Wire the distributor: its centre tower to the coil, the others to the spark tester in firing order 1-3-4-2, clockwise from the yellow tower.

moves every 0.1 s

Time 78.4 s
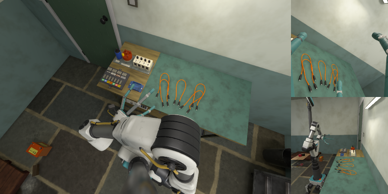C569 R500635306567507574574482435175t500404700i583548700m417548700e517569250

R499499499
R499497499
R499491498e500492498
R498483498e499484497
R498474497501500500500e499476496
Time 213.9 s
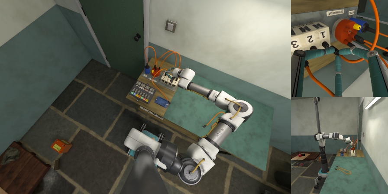C569 R549726403463572558473432568012t500480699i508500695m492500695e618641284

R501505512
R500502506
hold
hold
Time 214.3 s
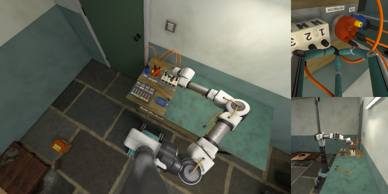C569 R550727405464572559474431568012t500480699i508500695m492500695e616643286

hold
hold
hold
R499501500
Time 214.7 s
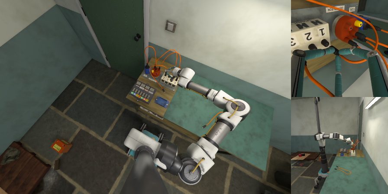C569 R550727405464572559474431568012t500480699i508500695m492500695e616643286

R500501500
hold
hold
hold
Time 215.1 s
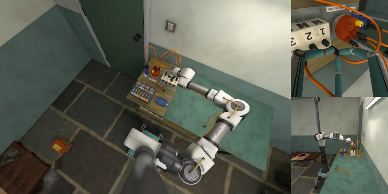C569 R550728405464572559474431568012t500480699i508500695m492500695e616643286

hold
hold
R499503499499499502500
R499507500498499503500
R499510500
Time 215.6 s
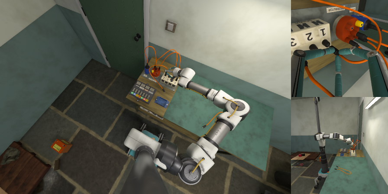C569 R550729405462572558474432568012t500480699i508500695m492500695e616643287

R498509500
R498506499
R498503499
hold
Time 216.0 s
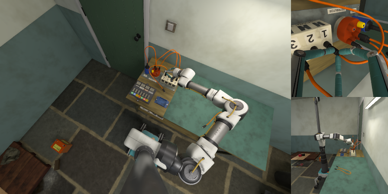C569 R550731406461572557475432569012t500480699i508500695m492501695e616644287

hold
hold
hold
R499505498
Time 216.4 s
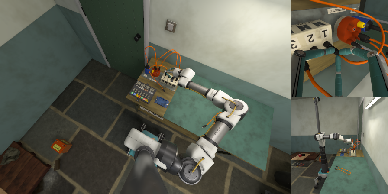C569 R550731406461572557475432569011t500480699i508501695m492501695e616644287

R500509497
R500512496e501505499
R501515496
R501517496
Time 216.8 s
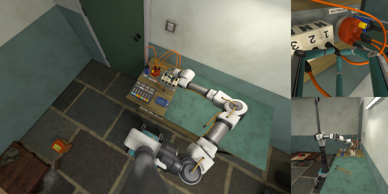C569 R551733406461572558475431568012t500480699i508503696m492504695e616645288

R501519495
Ri482491493m515491493
Ri481489492m514488493
Ri482492493m515491494
